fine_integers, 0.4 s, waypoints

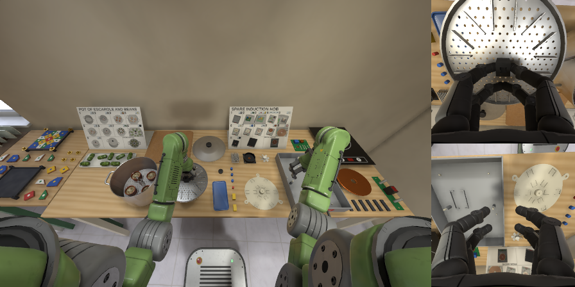R 455 -412 202, 0 0 -100, 0 100 0, 43, tips 18 -30 146, 18 30 146, -18 30 146, -18 -30 146. L 463 148 168, 0 0 -100, -1 100 0, 17, tips 19 16 146, 18 -17 146, -18 -5 141, -18 5 141. Base. Head 0 49. Camera 111 -2 829, 65 0 -76, 0 -100 0
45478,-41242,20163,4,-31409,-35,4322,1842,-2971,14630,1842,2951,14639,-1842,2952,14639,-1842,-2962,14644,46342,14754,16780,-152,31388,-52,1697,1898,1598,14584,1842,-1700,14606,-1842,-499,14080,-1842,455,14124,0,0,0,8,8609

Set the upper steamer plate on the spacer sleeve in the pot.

45459,-41210,20204,1,-31418,3,4360,1842,-2994,14635,1842,3044,14618,-1842,3045,14618,-1842,-2953,14626,46965,20795,18922,-148,31451,-57,245,1878,-1551,12803,1842,2604,11809,-1842,2261,12255,-1842,-2319,12194,7,16,0,-21,8605
